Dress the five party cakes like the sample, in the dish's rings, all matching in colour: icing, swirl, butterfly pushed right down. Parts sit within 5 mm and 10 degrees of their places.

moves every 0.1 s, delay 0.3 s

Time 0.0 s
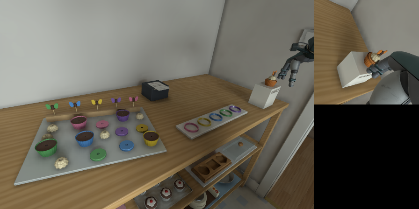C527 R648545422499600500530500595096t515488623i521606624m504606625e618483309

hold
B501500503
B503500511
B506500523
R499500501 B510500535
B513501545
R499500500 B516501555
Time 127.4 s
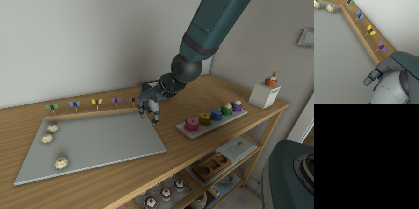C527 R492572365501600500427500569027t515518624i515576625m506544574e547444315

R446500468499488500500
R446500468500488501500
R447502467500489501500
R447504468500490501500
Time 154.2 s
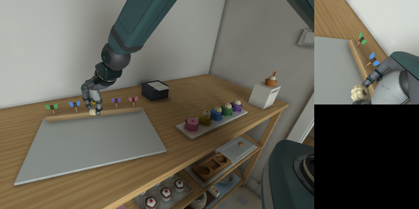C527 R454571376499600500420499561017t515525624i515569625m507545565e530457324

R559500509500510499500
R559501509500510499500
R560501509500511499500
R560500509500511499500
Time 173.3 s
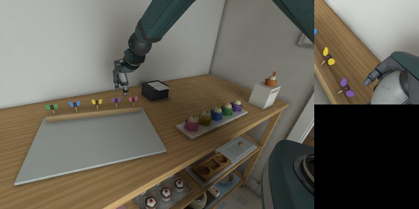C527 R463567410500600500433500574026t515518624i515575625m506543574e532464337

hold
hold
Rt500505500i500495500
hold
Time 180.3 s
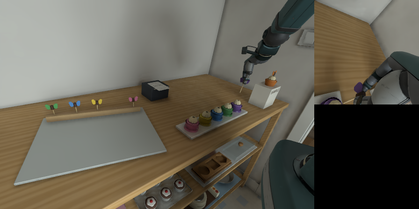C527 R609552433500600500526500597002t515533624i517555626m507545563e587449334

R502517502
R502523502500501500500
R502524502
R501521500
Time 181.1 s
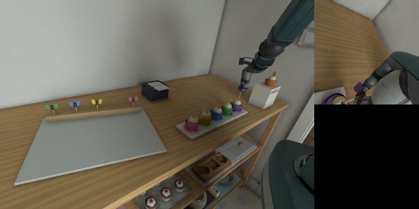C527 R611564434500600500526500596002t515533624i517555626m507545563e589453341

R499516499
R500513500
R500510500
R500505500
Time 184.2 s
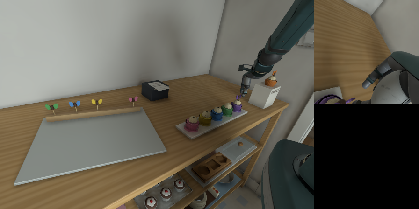C527 R615568438500600500528500596016t516525624i515569625m507544574e591457344

R442498486499489500500
R441500486500489500500
R440500486500489501500
R440500486499489501500
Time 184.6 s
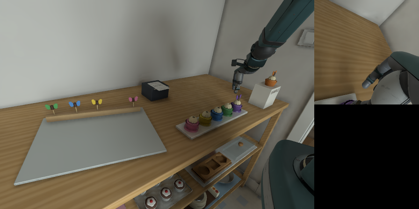C527 R596564433500600500516500599016t516525624i515569625m507544574e583451339

R440500486499488500500
R440500486500488500500
R439500486500488501500
R439500486500488501500
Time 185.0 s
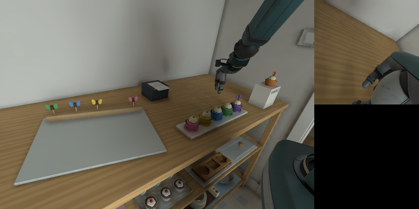C527 R572564427500600500500500600016t516525624i515569625m507544574e575449336

R439500486500487500500
R439500486500487500500
R439500485500488501500
R439500485500488501500
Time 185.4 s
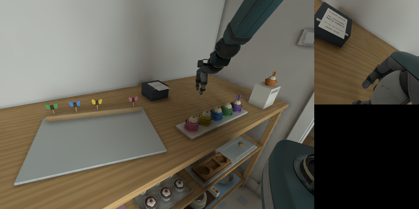C527 R549564422500600500482500598016t516525624i515569625m507544574e567448333

R439500486500488500500
R439500486500488500500
R439500485500488500500
R439499484500488501500
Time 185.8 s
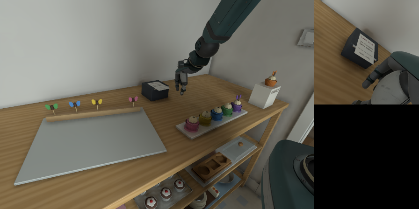C527 R524564416500600500465500594016t516525624i515569625m507544574e558448332

R440500484500489501500
R440500485500489500500
R440500485500489500500
R440500484500490501500
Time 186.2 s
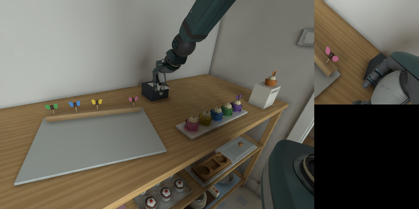C527 R500563411500600500449500586016t516525624i515569625m507544574e549451332

R441500484500490501500
R441500485500490500500
R441500485500491500500
R441500484500492501500
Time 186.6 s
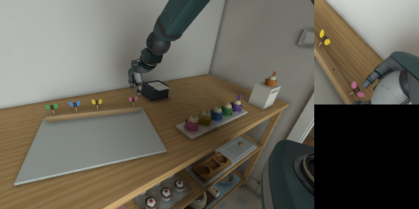C527 R476563405500600500436500577016t516525624i515569625m507544574e539456332

R441500484500492501500
R441500484500492501500
R441500485500492501500
R442500485500492501500
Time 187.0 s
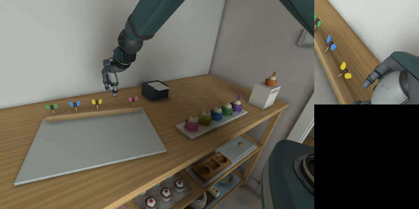C527 R452564399500600500427500568016t516525624i515569625m507544574e528464332

R442501485500492501500
R443502485500493501500
R448504486500494501500
R455506488500495501500
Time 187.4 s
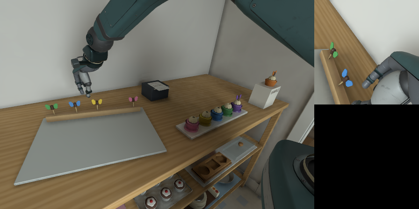C527 R428564393501600500419501559016t516525624i515569625m507544574e516476332

R467509492501496501500
R479511495
R490507497500499501500
R496502499
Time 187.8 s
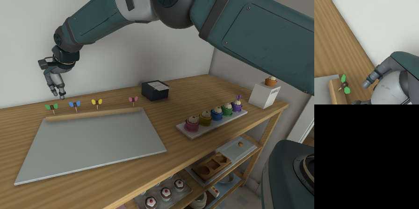C527 R407566388501600500415501552016t516525624i515569625m507544574e506493332

R499500500
hold
R500501500
R500505500
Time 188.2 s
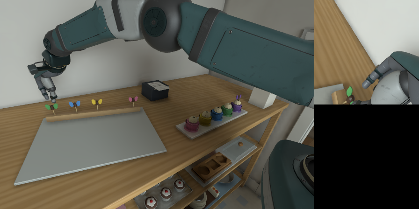C527 R403568387500600500414500551016t516525624i515569625m507544574e505498332

R500511500
R500516500
R500517500
R500514500
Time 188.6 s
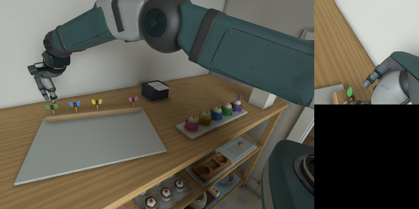C527 R403570387500600500414500551016t516525624i515569625m507544574e504498332

R500510500
hold
hold
hold
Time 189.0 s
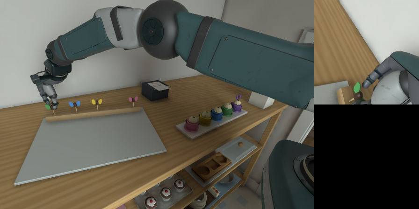C527 R403576387500600500414500551016t516525624i515569625m507544574e504501332

Rt500505500i500495500
hold
Ri500495500
Rt499504500i500494500
Rt499504500i500495500
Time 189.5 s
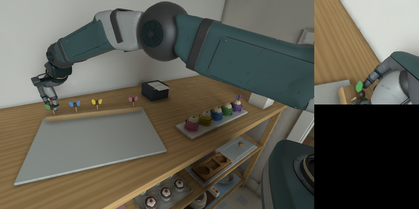C527 R403577387500600500414500551013t516527624i515566626m507544574e504501332

Rt500504500i501494500
Rt500504500i501494500
Rt500504500i501494500
Rt500502499i500497499
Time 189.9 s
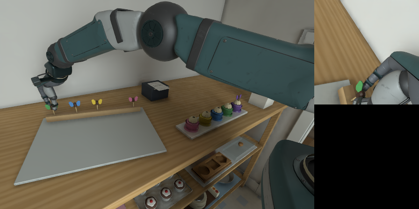C527 R403577387500600500414500551005t515532624i516560626m507544574e504501332

Rt501506498i501494497m500500498
Rt501510497i501491496m500500497
Rt501511496i502490496m500500497
R500499500t501511497m500500497
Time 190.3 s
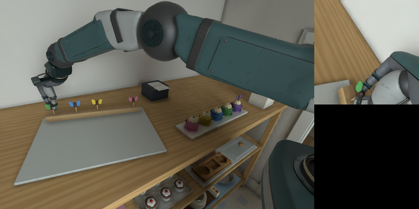C527 R403576387500600500414500551002t515533625i516557626m507544574e504501332

R500494500m500500497
R500487500m500500497
R500477500m500500497
R502468501
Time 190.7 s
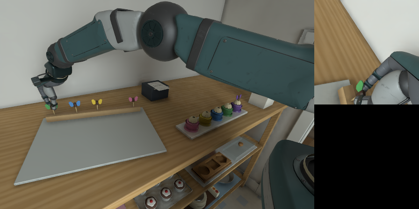C527 R403576387500600500414500551001t515535624i516557625m507544570e504501332

R507459502500501500500m500500497
R516455503
R529459505500503500500m500500497
R541467507500504500500
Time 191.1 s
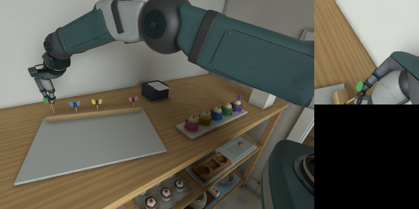C527 R404566387500600500414500551001t515535624i516557625m507544567e506494331

R550478509499505499500
R554487510499506499500m500501498
R556495511499507499500
R557499511500507499500
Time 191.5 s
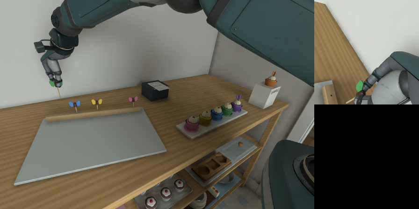C527 R417550390499600501417499555001t515535624i516557625m507544564e517473329

R557500512500507499500
R557500512500507499500
R557500512500508499500
R557500512500508499500
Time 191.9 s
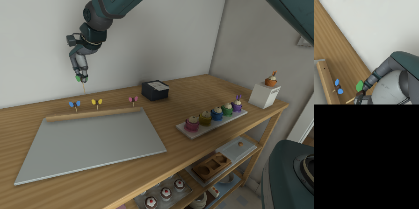C527 R440548394499600500422499563001t515535624i516557625m507545562e530459327

R557500512500509499500
R557501512500509499500
R557501512499509499500
R557500512500510499500
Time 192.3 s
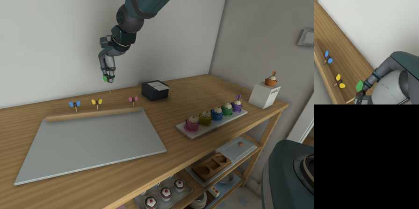C527 R463548398499600500430499571001t515535624i516557625m507545562e542450325

R557500512500510500500
R558500512500511499500
R558500513500511499500
R558500513500511499500
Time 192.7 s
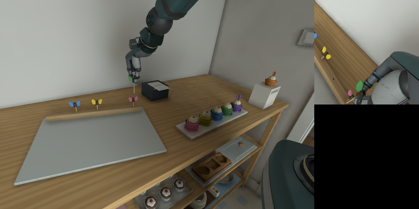C527 R487548402499600500440499580001t515535624i516557625m507545562e552445322

R558500512500512499500
R559500512500512499500
R559500513500512499500
R559500513500513499500
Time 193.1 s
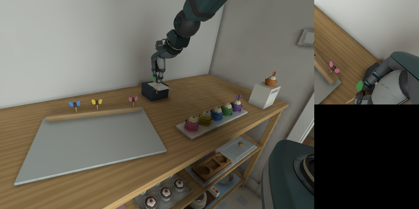C527 R510548406499600500454499589001t515535624i516557625m507545562e560442320

R559500512500513499500
R559499512500513499500
R560500512500513499500
R560500513500513499500
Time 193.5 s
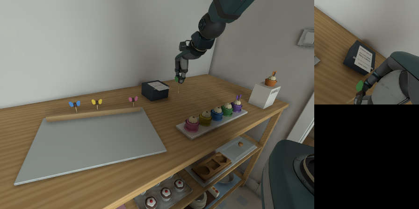C527 R533548410499600500471500596001t515535624i516557625m507545562e567440318

R560500513500513499500
R560500512500513499500
R560501512500513499500
R559502511500512499500
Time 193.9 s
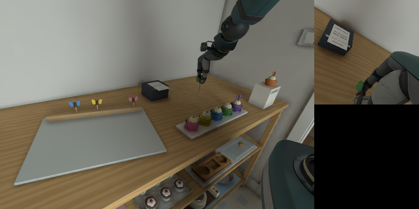C527 R556548415500600500489500599001t515535624i516557625m507545562e572440318

R554503510500511499500
R548504509500510500500
R536507507500507500500
R525508505501504499500
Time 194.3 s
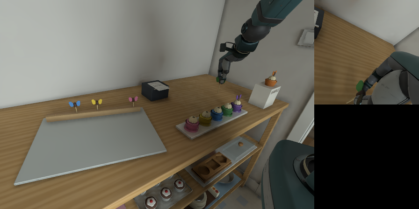C527 R579549419500600500506500600001t515535624i516557625m507545562e578441321

R514506502501502499500
hold
hold
hold
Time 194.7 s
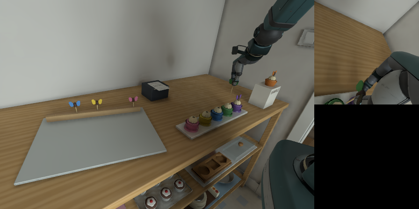C527 R592551421500600500515500599001t515535624i516557625m507545562e581443325

R500508500
R498517500t502510497
R497523500
R498523500
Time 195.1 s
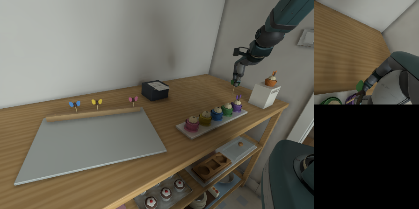C527 R593552421500600501516499599001t515535624i516557625m507545562e581443325

R499522499
R499519500500500500500
R499518500
R500518500
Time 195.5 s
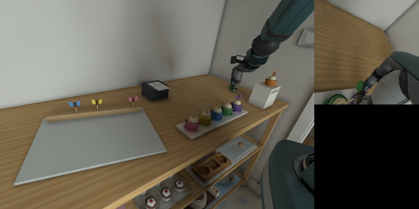C527 R592561421500600500516500599001t516535624i516557625m507545562e582446331

R500517500
R500516500
R500513500
R501510500
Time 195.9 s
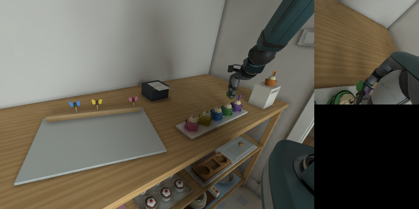C527 R592569421500600500516500599001t516535624i516557625m507545562e582449336

R501505500
hold
hold
hold
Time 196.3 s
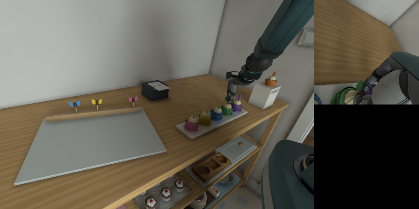C527 R592574421500600500516500599001t516535624i516557625m507545562e583451339

Rt501508498i501493498
Rt500503499i500498499
Rt500499500i500501500
Rt500497500i500503500
Rt500495500i500505500
